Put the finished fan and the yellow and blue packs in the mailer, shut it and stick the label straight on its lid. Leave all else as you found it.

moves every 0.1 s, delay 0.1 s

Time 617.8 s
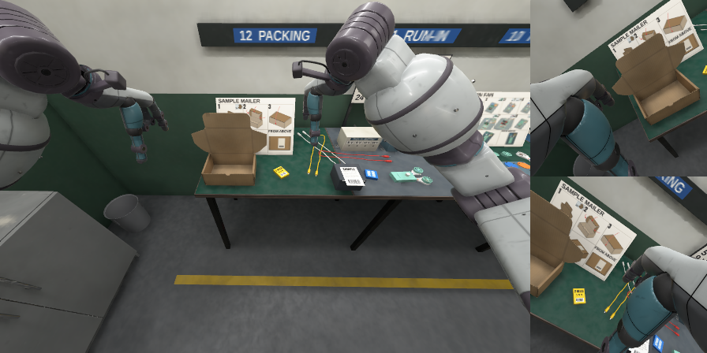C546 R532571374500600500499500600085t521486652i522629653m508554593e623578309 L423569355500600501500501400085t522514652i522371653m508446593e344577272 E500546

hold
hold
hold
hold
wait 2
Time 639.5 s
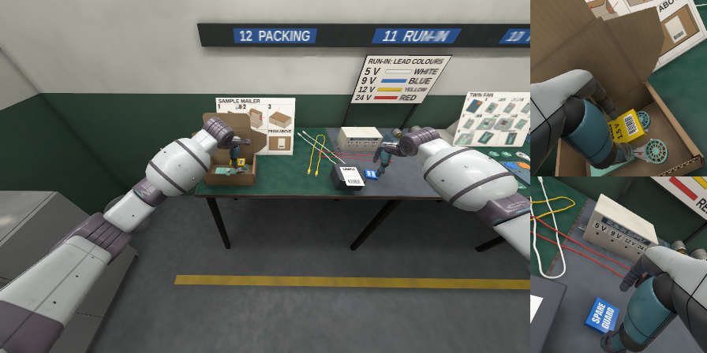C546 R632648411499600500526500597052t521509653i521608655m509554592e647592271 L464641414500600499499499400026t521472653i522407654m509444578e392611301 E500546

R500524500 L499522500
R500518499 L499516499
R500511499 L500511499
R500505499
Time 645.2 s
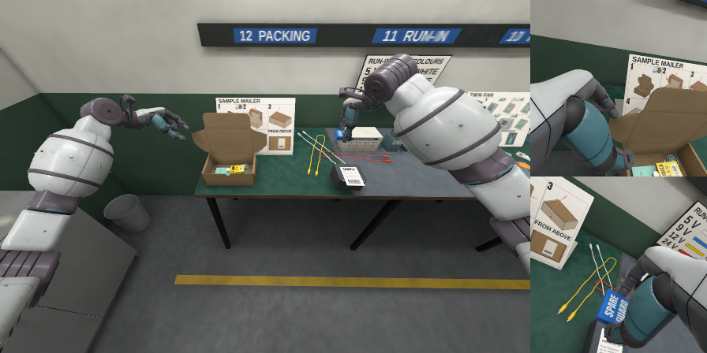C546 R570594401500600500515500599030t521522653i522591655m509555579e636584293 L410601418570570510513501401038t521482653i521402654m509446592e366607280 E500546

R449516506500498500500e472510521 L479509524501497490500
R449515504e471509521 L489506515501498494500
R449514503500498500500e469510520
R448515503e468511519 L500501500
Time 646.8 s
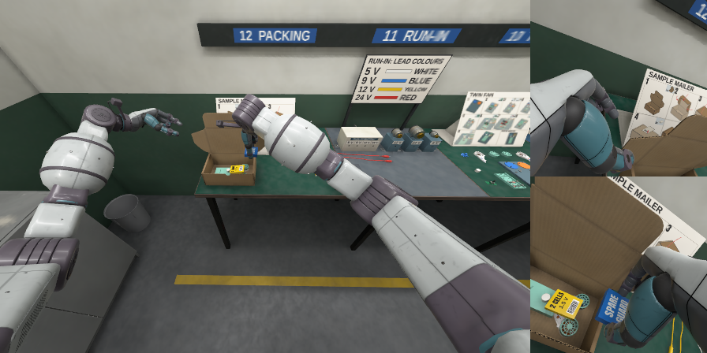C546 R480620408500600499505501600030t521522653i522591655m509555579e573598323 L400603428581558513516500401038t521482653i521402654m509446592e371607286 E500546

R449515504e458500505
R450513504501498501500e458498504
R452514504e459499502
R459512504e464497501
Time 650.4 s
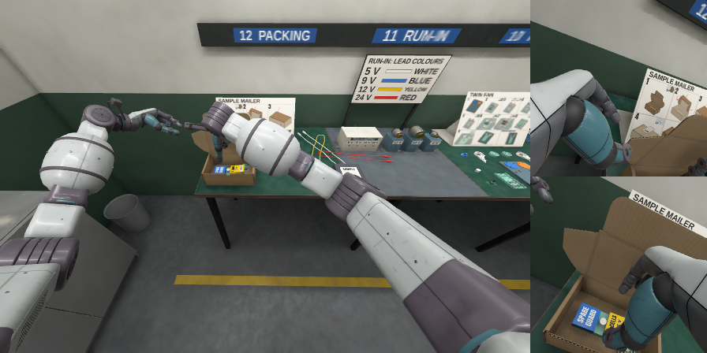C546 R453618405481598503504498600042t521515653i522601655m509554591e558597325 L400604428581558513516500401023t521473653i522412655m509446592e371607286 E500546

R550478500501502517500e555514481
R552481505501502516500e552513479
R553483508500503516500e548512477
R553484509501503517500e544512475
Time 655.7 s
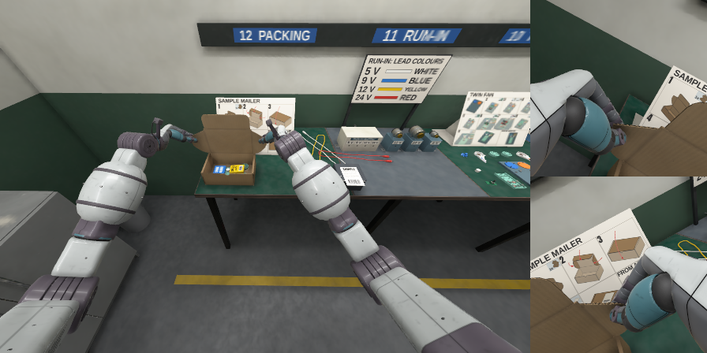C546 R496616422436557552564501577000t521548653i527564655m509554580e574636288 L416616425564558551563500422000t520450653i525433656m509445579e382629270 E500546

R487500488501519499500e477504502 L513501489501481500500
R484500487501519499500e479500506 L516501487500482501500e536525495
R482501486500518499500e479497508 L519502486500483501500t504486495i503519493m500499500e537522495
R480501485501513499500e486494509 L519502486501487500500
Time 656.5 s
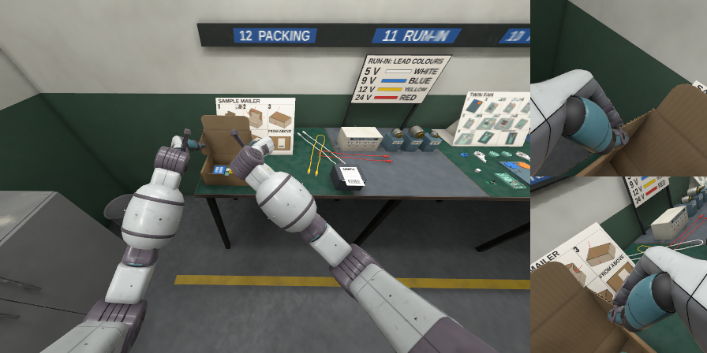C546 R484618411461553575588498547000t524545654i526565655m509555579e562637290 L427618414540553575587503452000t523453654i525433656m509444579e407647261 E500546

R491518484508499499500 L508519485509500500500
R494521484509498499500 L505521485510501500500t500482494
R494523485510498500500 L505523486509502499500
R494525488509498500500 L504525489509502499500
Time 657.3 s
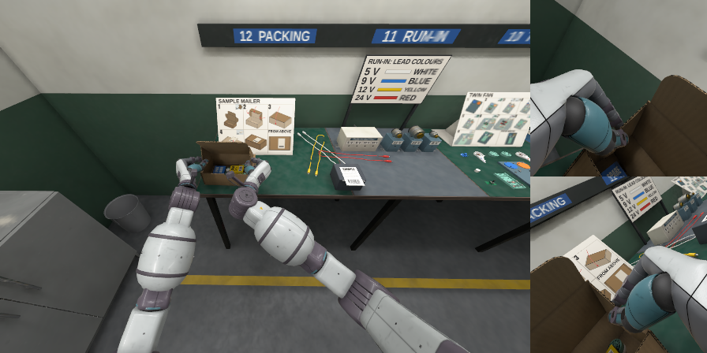C545 R483632402463531588589485543000t522545654i527567656m509555579e567646276 L428632405539531587588515455000t522453654i524432656m509444579e419657238 E500546

hold
L503505502
hold
hold
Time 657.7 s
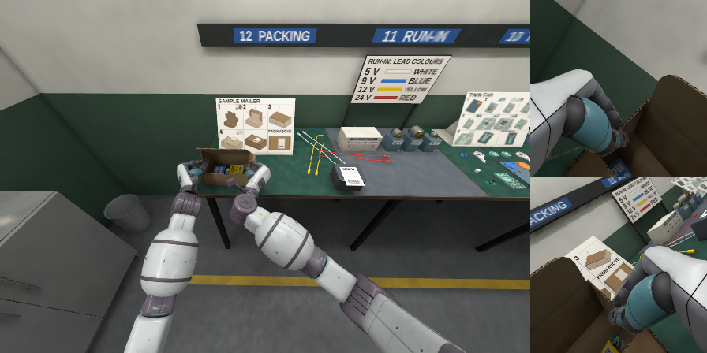C545 R483634401463527589589484542000t522545654i527567656m509555579e568647274 L428635404539528588588516456000t522453654i524432656m509444579e423658234 E500546

Lt501486496i503516495
Lt500495499i501505499
Lt500501500i500500499
Li499500500
Rt502520493i501482493m500501500 Lt500500499i500500499
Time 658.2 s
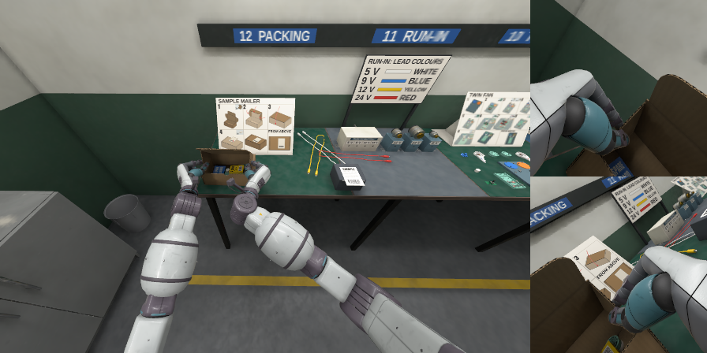C545 R483635401463527589589484543000t522545654i527567656m509555579e568647274 L428635403539528587588516455000t523455654i524430656m509444579e422658234 E500546

Lt499501500i500500499
R497503501 Lt499503500i499496500
Lt499506500i499488500m500501504
Lt499509499i499488498m500500507
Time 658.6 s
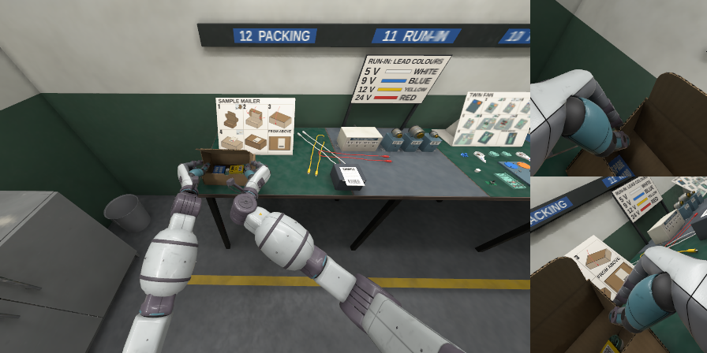C546 R483635401462528588589484543000t522546654i524568656m509556579e568647274 L428636404540529587588516454000t523457654i524430656m509444579e422658234 E500546

Lt499510499i499487495m500500507
Lt499510500i498483495m500499505
Lt500509500i499488499m500500503
Lt500510500i499494502m500501506
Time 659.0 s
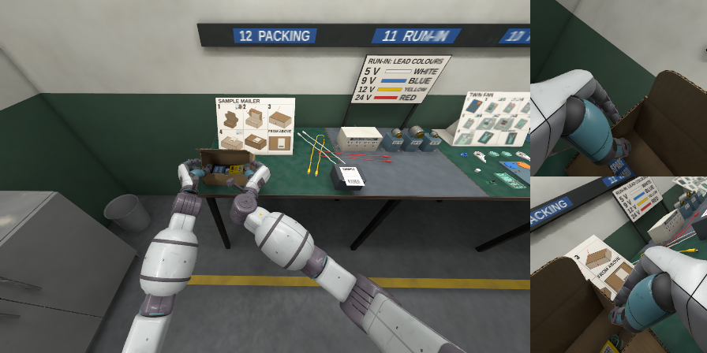C546 R482635401462528588589484543000t522546654i524568656m509556579e568647274 L429636404540529587587516454018t521468653i523413653m509445587e421658234 E500546

Lt500510499i499497502
Lt500511500i500495501
Lt500511500i500492500
Lt500512500i500490500
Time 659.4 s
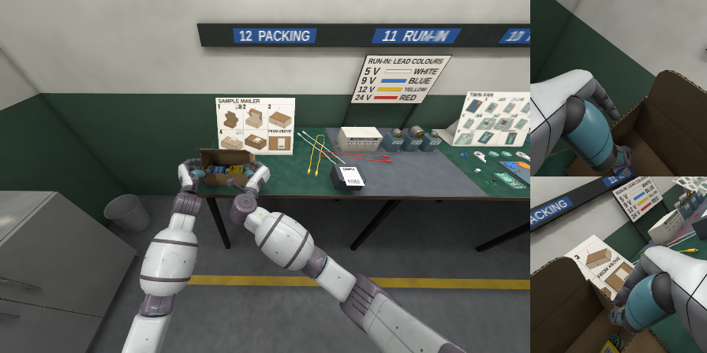C546 R482635401462528588589484543000t522546654i524568656m509556579e568647274 L429636404540529587587516454037t521481653i521403654m509446592e421658234 E500546

Lt500512500i500489500
Lt500512500i500489500
Lt500511500i500490500
Lt500506500
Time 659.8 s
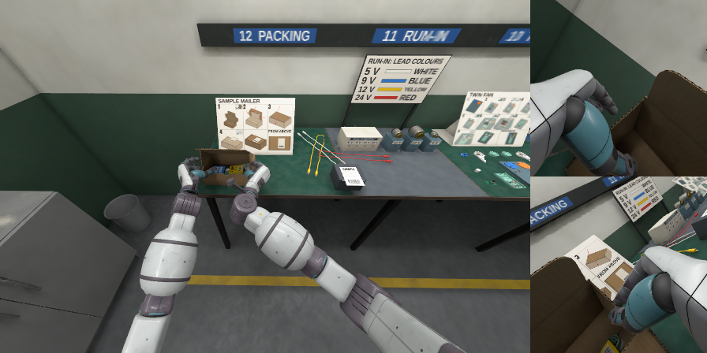C546 R482635401462528588589484543000t522546654i524568656m509556579e568647274 L429636404540529587587516454058t521496653i521389654m509446592e421658234 E500546

Lt500502500
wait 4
L499500499
L496497492
L491494484e485499486
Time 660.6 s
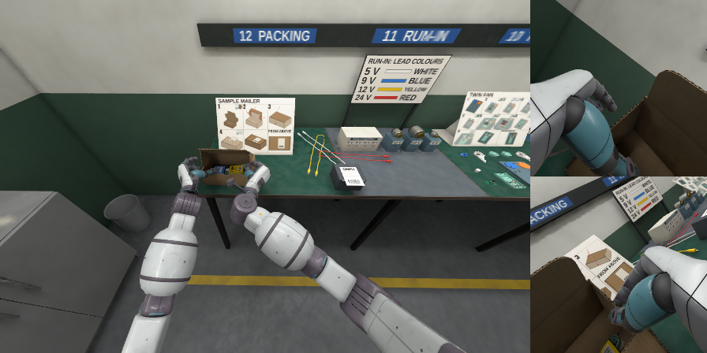C546 R482635401462528588589484543000t522546654i524568656m509556579e568647274 L429636403540529587587516454064t521500653i521385654m509446592e421658234 E500546

L485491482498502500500
L480488485495505500500
L477485499491509501500e435476507
L477485512488512501500e433469522
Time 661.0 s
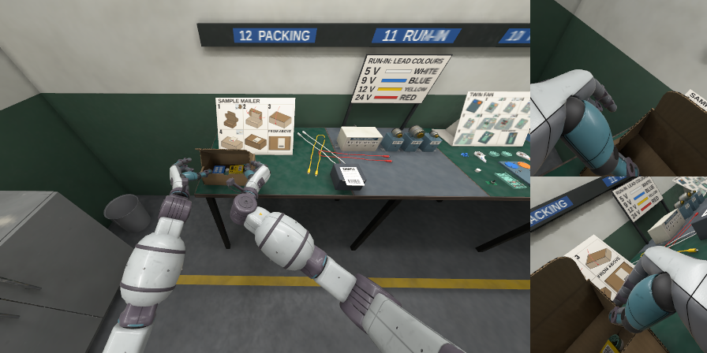C546 R482634401462528588589484543000t522546654i524568656m509556579e568647274 L423632396543532584586515451064t521500653i521385654m509446592e408655229 E500546

L476484519486514501500e437464531
L477484519486514501500e436457533
L478484519486514501500e435449534
L480486519485514502500e441445535
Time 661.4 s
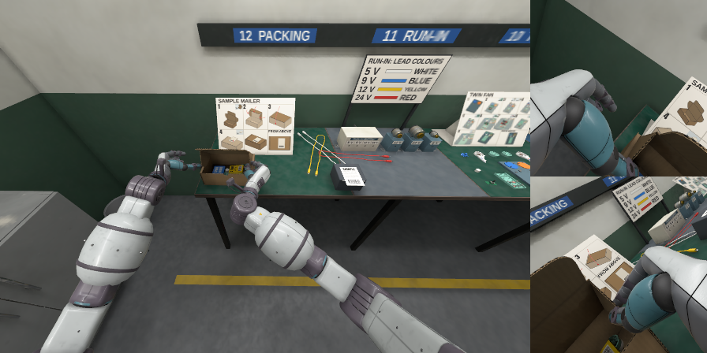C546 R482635401462528588589484543000t522546654i525567656m509556579e568647274 L414626402557547568575505434064t521500653i521385654m509446592e381640240 E500546

L488487520486514501500e455448538
L498490521486514501500e472456540
L506493522486514501500
L511494523486514502500
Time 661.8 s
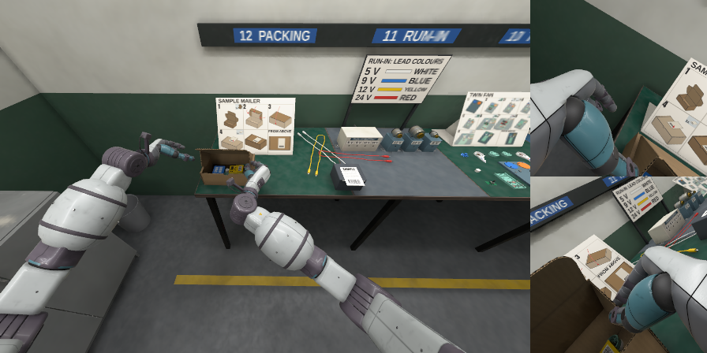C546 R482635401462528588589484543000t522546654i524568656m509556579e568647274 L411622410567559544560491421064t521500653i521385654m509446592e363620256 E500546

L514496523486514502500
L514495524486514501500
Rt501519494 L515495524486513501500
L515495523486513502500
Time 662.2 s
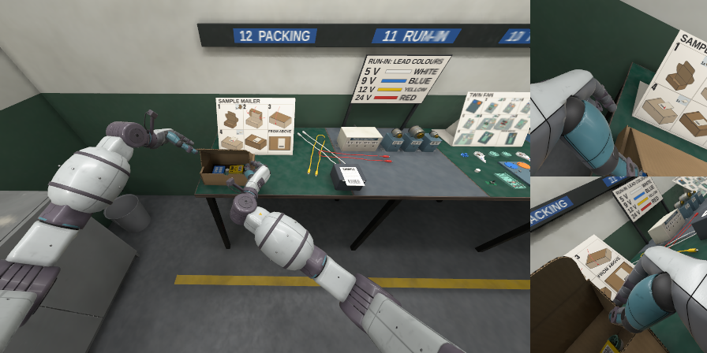C546 R482635401462528588589484543000t522546654i524567656m509556579e568647274 L416620418573567516543475413064t521500653i521385654m509446592e365609277 E500546

L516496523487513502500
L517497523487513502500
L520501519487513502500
L524504515487513502500
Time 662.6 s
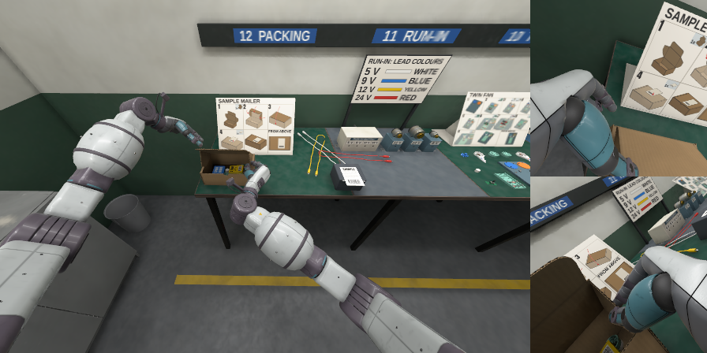C546 R482635401462528588589484543000t522546654i524567656m509556579e568647274 L423619427572568487526457413065t521500653i521385654m509446592e377599299 E500546

L530509510487513502500
L534512507487513502500
L536515505487513502500
L536514504487512502500
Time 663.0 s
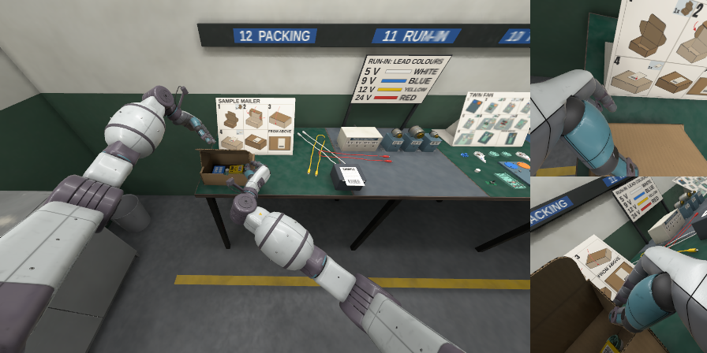C546 R482635401462528588589484543000t522546654i524567656m509556579e568647274 L438623430565563457507438422065t521500653i521385654m509446592e399585321 E500546

L532517502490510502500
L526521501493507502500
L517522499497504501500
L511518499
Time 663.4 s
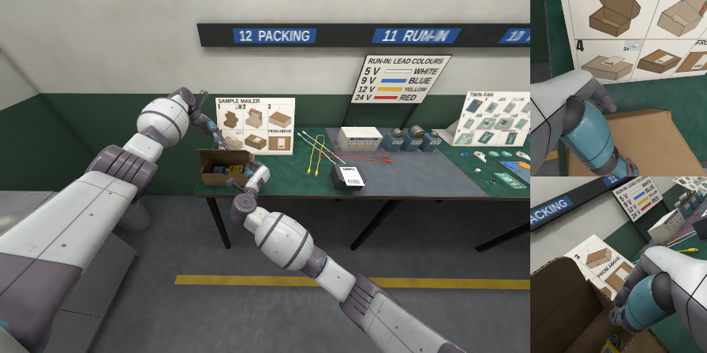C546 R482635401462528588589484543000t522546654i525567656m509556579e568647274 L449629430557557441499428430065t521500653i521385654m509446592e414577330 E500546

L504511500
hold
hold
L500501500
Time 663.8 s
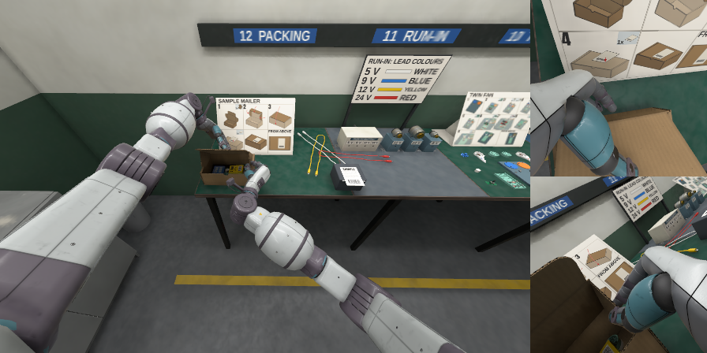C546 R482635401462528588589484543000t522546654i524567656m509556579e568647274 L452634430556557440498428430065t521500653i521385654m509446592e418578330 E500546

Rt500519493i503480493
hold
L499501500
hold
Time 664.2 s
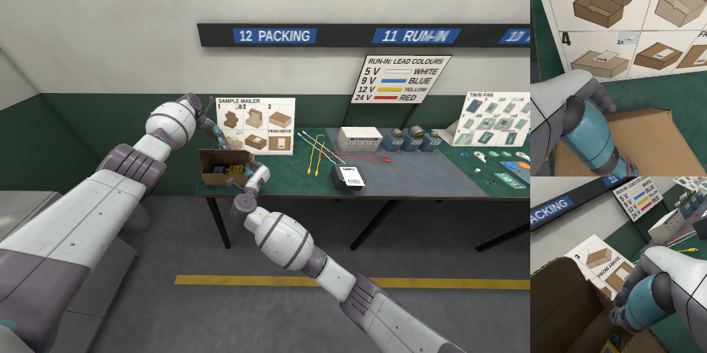C546 R482635401462528588589484543000t522545654i525567656m509556579e568647274 L452634430556557440498428430065t521500653i521385654m509446592e417578330 E500546

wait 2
Rt500510497i502491497
Rt501500500i500501500
Rt500499500
hold
Rt499499500i500499500
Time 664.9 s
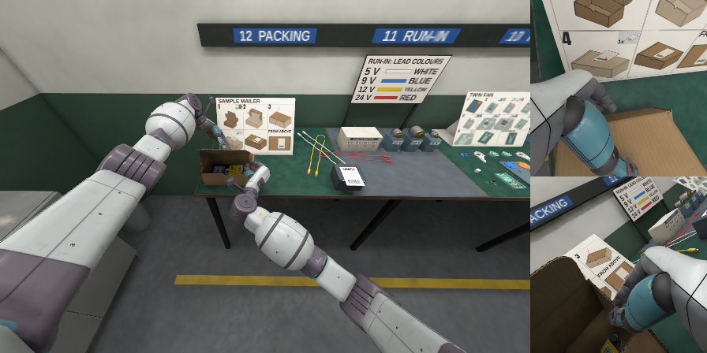C546 R482635401461528588588484544000t522544654i524570656m509556579e569647274 L452634430556557440498428430065t521500653i521385654m509446592e417579330 E500546

Rt499499500i500499500
Rt499495500i499503500m500500501
Rt499492499i498512499m500499506
Rt500491499i499514497m500498509
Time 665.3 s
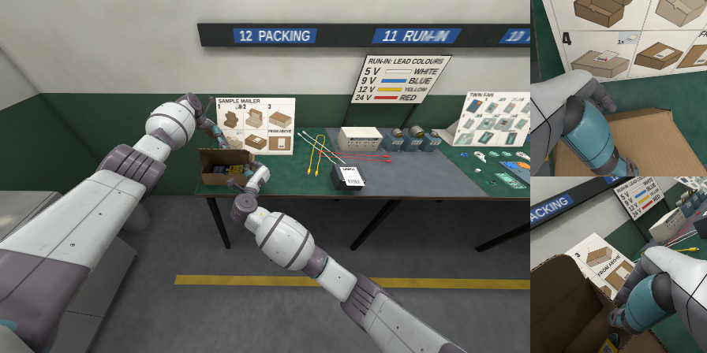C546 R482635401461529587588484545002t521541654i524571657m509556580e569646274 L452634430556557440498428430065t521500653i521385654m509446592e417578330 E500546

Rt500492500i498516498m500498509
Rt500496500i499505499m500500506
R500500500t500499500i500499500m500500503
Rt500502500m500500503
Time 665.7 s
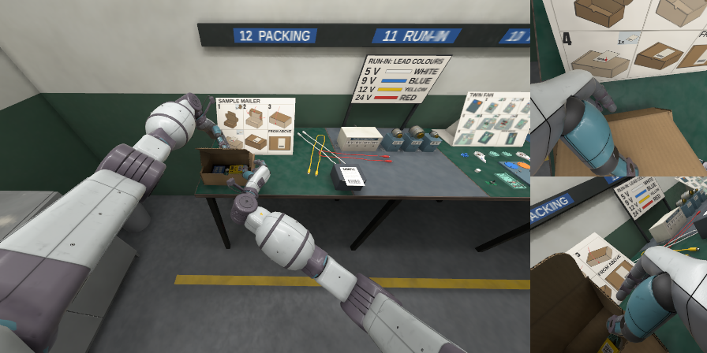C546 R482635401461529587588484545017t521532653i522586655m509554589e569646274 L452634429556557440498428430065t521500653i521385654m509446592e417578330 E500546

Ri500497500m500500503
L500501499
L499501497501500500500t500499500
R502499495 L498502494502501500500
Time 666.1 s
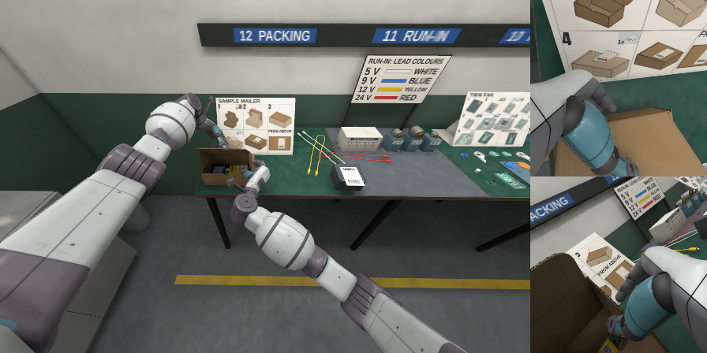C546 R482635401461529587588484545013t521534653i523582655m509554593e569646274 L452634429556557440498428430065t522500653i521385654m509446592e416579329 E500546

R505496487 L498502493
R509491478499500499500 L498501493502500500500
R512487472498499497500e521502488 L498501494502501500500
R511483471497496493500e527498493 L498502495t497499499
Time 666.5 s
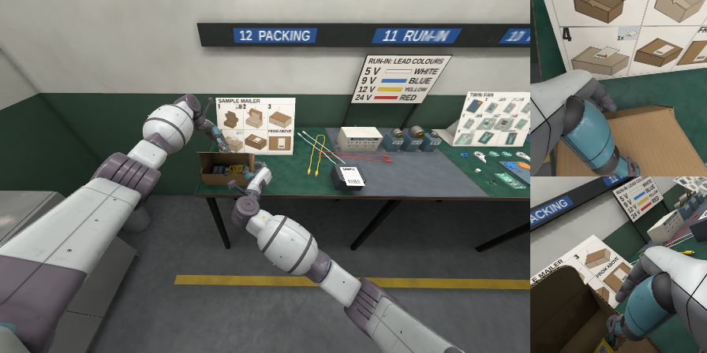C546 R484634395461530587588484545013t521534653i523581655m509554593e572648270 L452635427556558441498430429064t524500653i521385654m509446592e412584326 E500546

R510480474496493488500e529494499 L499501498501500500500t496499499
R507478477494492485500e528490504 Lt495500499
R505478478493492484500e526487509 Lt495500500
R502479480493491484500
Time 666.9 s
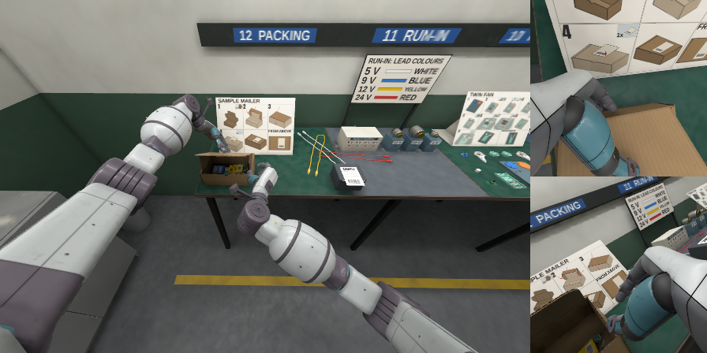C546 R488625383459541582580474553013t521534653i523581655m509554593e583645269 L451635426555559441498430428064t524499653i521385654m509446592e410585325 E500546

R498482483493491484500 Lt496500500
R492486488493491484500 Lt496500500
R485489493493491484500e501486525
R481492496493492484500e495485528
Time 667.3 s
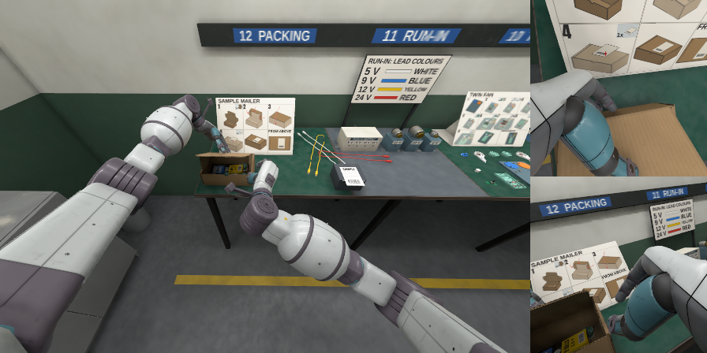C546 R488619375462559571565462566013t521534653i523581655m509554593e590640275 L451635426555559441498430428065t521500653i521385654m509446592e410585325 E500546

R479493497493492484500
R479494497493491484500
R478494497493491484500
R479493498493491484500e485483529 L500501499t497499500
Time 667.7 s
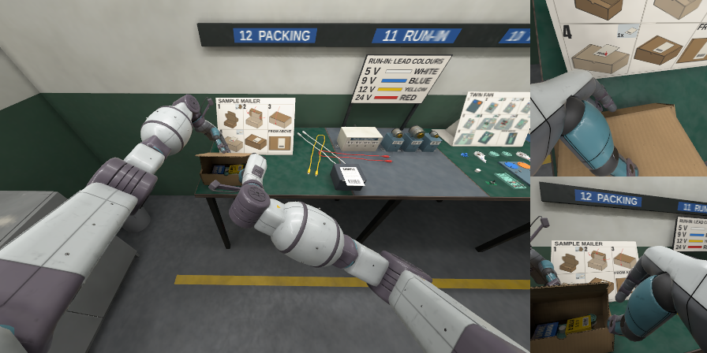C546 R478616373471575559543455578013t521534653i523581655m509554593e584633289 L451635426555559441498430428065t521500653i521385654m509446592e411585325 E500546

R478494497493491484500e484481529 Lt497499501
R479495497493492484500e482482527
R478494497493492485500e479482526
R478494497493492485500e478482525
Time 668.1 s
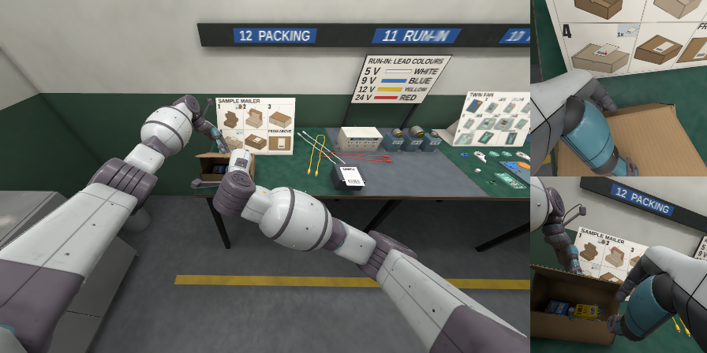C546 R469614371484586548521455587013t521534653i523581655m509554593e576625301 L451635426555559441498430428065t521500654i521385654m509446592e411585325 E500546

R479494497493492485500e478482524
R482495497494493488500e481484519 Lt498498499
R487496499495495491500
R492497499497497494500
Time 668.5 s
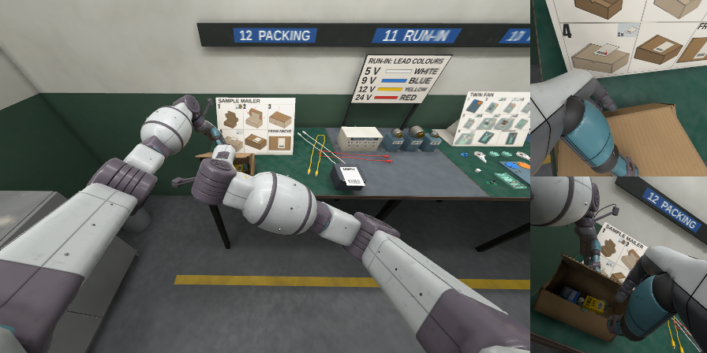C546 R462612369497592539503461592013t521534653i523581655m509554593e568618310 L451635426555559441498430428063t521499654i521385654m509446592e411585325 E500546

hold
Lt498501500
hold
hold
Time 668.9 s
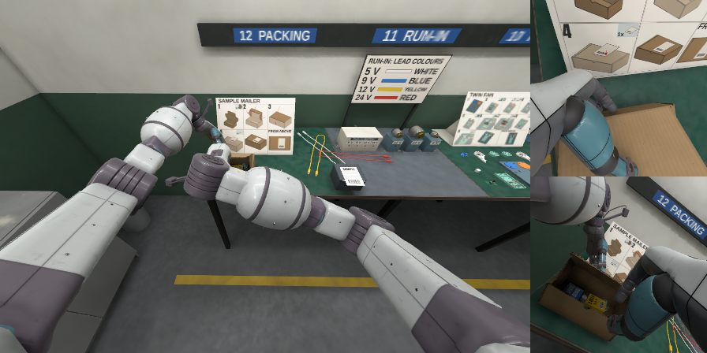C546 R460612369500593538500462593013t521534653i523581655m509554593e567617311 L451635426555559441498430428063t521499653i521385654m509446592e410586325 E500546

Le494496500
Le490492500
Le489490500
Le489490500
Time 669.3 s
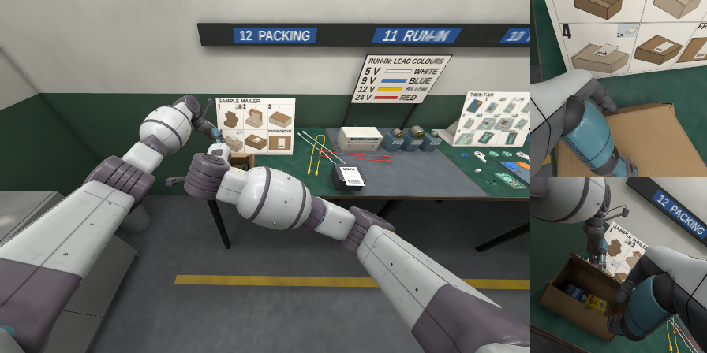C546 R460612369500593538500462593013t521534653i523581655m509554593e567617311 L451635426555559441497430428064t521500653i521385654m509446592e409584325 E500546

Le489489500
Le489488501
L499500500t500500499e490488501
Le491488501
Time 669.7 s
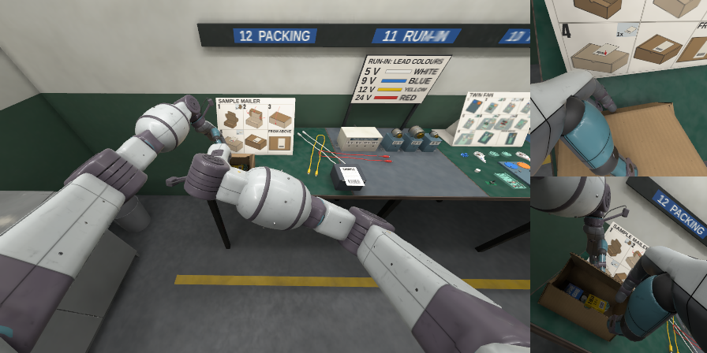C546 R460612369500593538500462593013t521534653i523581655m509554593e567617311 L451635426555559441497430428064t520500653i521385654m509446592e405578326 E500546

Le491487501
Le492487501
Lt500500501e494487502
Le495486502
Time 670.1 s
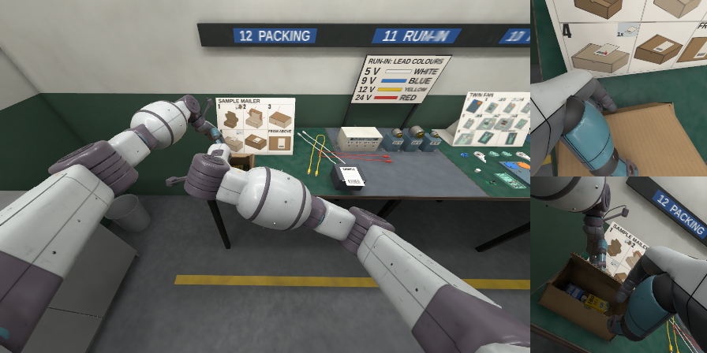C546 R461612369500593538500462593013t521534653i523581655m509554593e567617311 L451635426555559441497430428065t521500652i521385654m509446592e402571327 E500546

hold
hold
hold
R491501506t500504500i500497500
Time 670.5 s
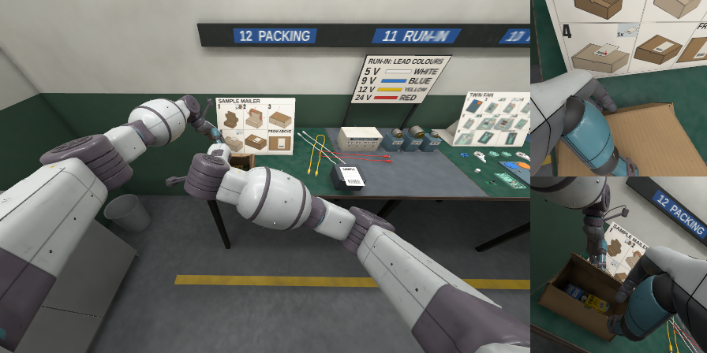C546 R460612369500593538500462593013t521534653i523581655m509554593e567617311 L451635426555559441497430428065t521500653i521385654m509446592e401569327 E500546

R482502512500501500500t500505500i500495500
R476503516500502500500t500505500i501495500 Lt500499500
R475505518t500505500i501495500e476495507
R483510518t500505500i501495500e486497504
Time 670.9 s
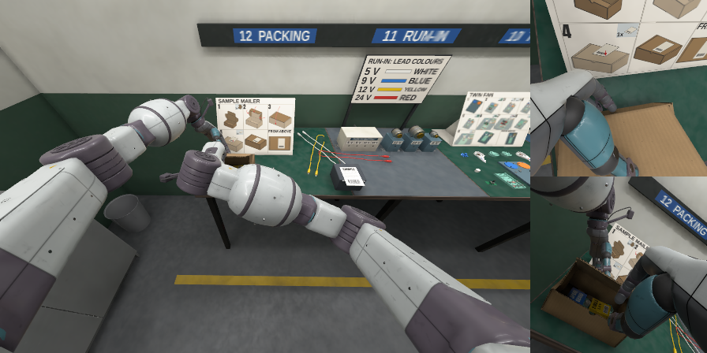C546 R453613374501593537502463593005t521539653i524577655m509554593e558616313 L451635426555559441497431428065t522500653i521385654m509446592e401569327 E500546

R494515515t500505500i500495500e497501500 Lt499499500
R501518509501500501500t500505500i500495500e504505496
R502520502502500501500t500505500i500495500e506508493
R501522498503500500500t500505500i501495500e506510491 L500500500t499498500
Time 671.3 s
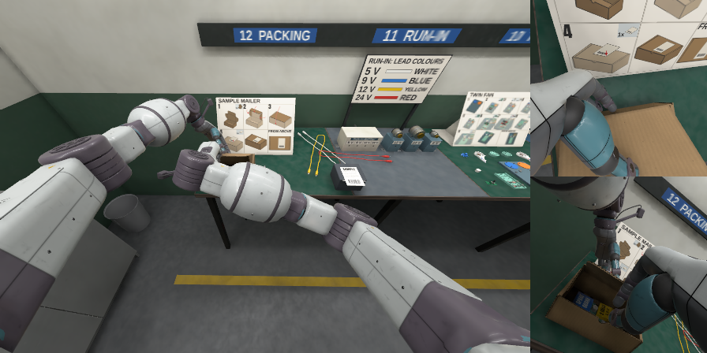C546 R450619380501593538502462593000t522545654i524570655m509554593e557617312 L451635426555559441497430428065t522500653i521385654m509446592e401569327 E500546

R500525496503500500500t500505500i501495500e506510491 Lt499499500
R500526498t500503499i500498499m500501500 Lt500501500
R501525501501500500500t500509497i501492497m500501498 Lt501501500
R501525504t500506498i500496499m500500496
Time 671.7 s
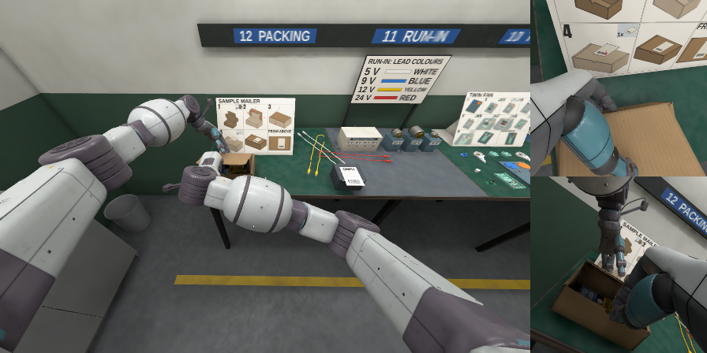C545 R449627378501591542502458591000t522549654i525565655m509554592e559620309 L451635426555559441497431428065t521499653i522383654m509446592e401569327 E500546

R502524508
R502521513498500501500t500505499i500499500m500500496e502502498 Li499505501
R502517516496500501500e500498502 Li499508502
R502511515493501500500t500506498i500501500m500501499 Li498512503
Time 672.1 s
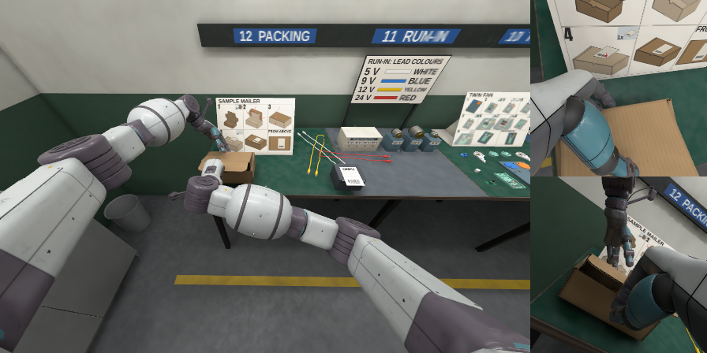C545 R449636380501590543502457590000t521547654i525562654m509554587e560623307 L451634427555560442497432427069t522500653i523376653m509446592e400569328 E500546

R502506512491501500500 Li497515503
R501501508491500501500 Li497515502
R501499505491500501500t500505498 Li498511501
R501498505491500501500 Lt499496501i499505501
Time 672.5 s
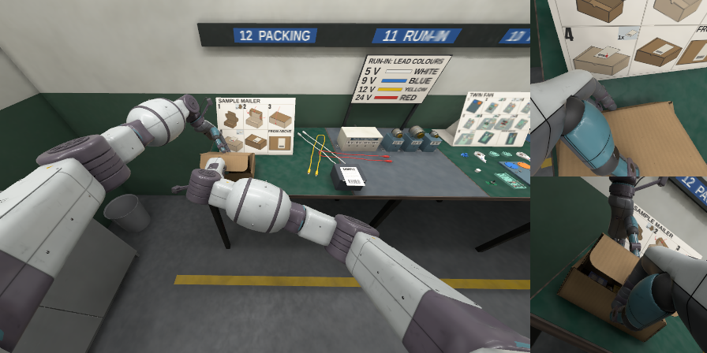C546 R450639383501595533502467594000t521548654i525564655m509555586e558621308 L451634426555560442497432427066t522501653i521383655m509446592e401569327 E500546

R501498505491500501500t500504498 Lt499492501i500505501m500500497
R501499506491500501500i501500500 Lm500501496
R501500507491501501500i501500500
R501501509492501500500 Lm500500496
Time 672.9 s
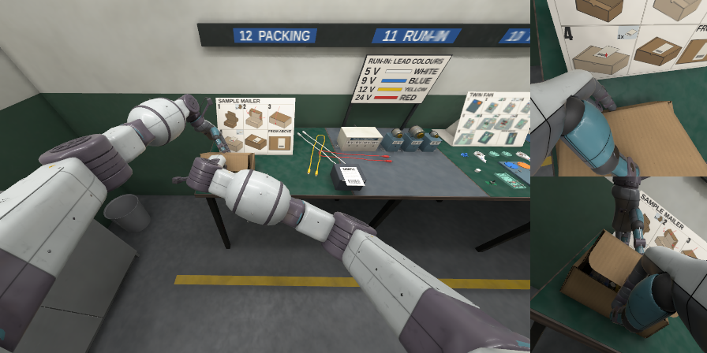C546 R450639384500598521502479598000t521548653i526564655m509554585e555620309 L451634426555559441497431428064t523498654i521382655m509446589e401569327 E500546

R501502510492500500500
R500504508493500500500e496494505 L500503497502500500500i500505501
R500507506495500500500e498496504 L500504496505500500500e481500492
R500508503497500500500 L500504495506500500500m500500499
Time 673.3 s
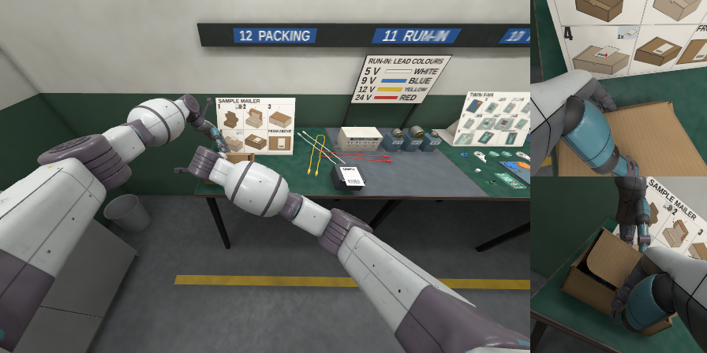C546 R450640387500599512503488599000t521549653i526565655m509554585e553618311 L451634426555560442497432427062t523497654i521383655m509446586e399569326 E500546

R500507501 L500504495506500500500
R500506500 L501505495506500500500
R501504499 L501505495507500499500
R501503499 L501506495507500499500
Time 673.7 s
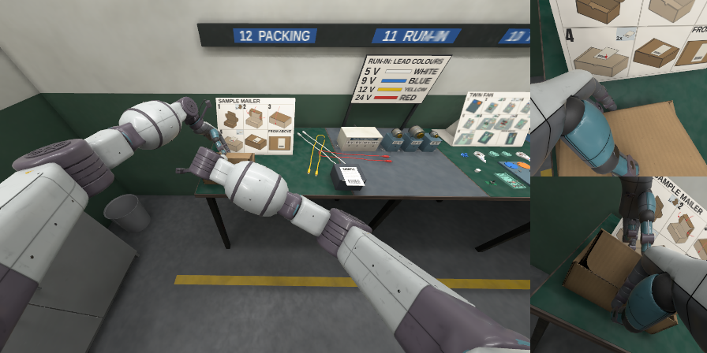C546 R450643387500600510503490599000t521549653i526565655m509554585e553619310 L451635425555566449497440420062t524497654i522384655m509446585e389570322 E500546

R501503498 L501508494507500500500
R503499494 L502510494508500500500i500503500
R506495489 L503511493509500500500
R508490484 L503512493509500501500m500500499
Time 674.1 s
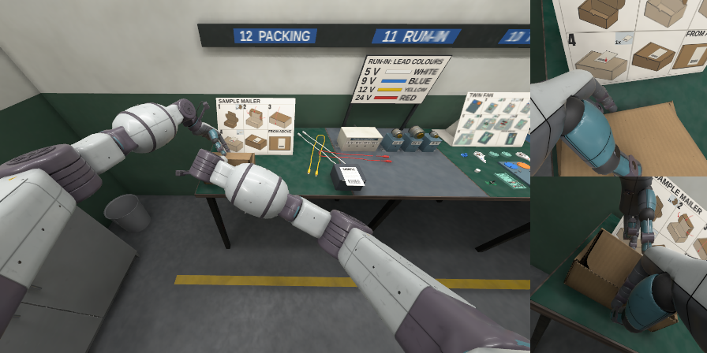C546 R451643384500600510503490599000t521549653i526565655m509554585e555620309 L450635425556569454496447415064t528501653i522387656m509446585e384571318 E500546

R509486480 L503513493510499501500t494490501i500501500
R510485479e512501499 L503514494511499501500t493486501i500502500m500500498
R510487480499500500500i500498499 L503516494512499501500t492483502i500503500m500499498
R509489483t501504499 L504518494513499501500t491481502i500503500m500499498
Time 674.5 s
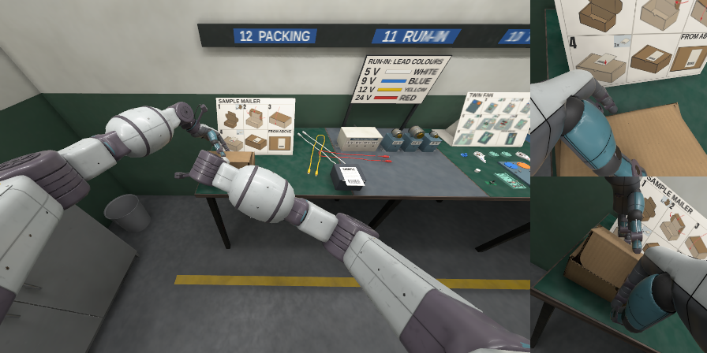C545 R455637376500600510503490599000t521549653i526565655m509555586e560621309 L450635424556572460495454411071t532509652i522389656m509446584e379572315 E500546

R507491487 L504520494513499501500t489480502i500503500m500499498
R504495494 L504522494514499502500t487478502i500503500m500500498
L504523494514499502500t486490502i500493499m500502510
R500501502 L504525494514498503500t483488502e481508481
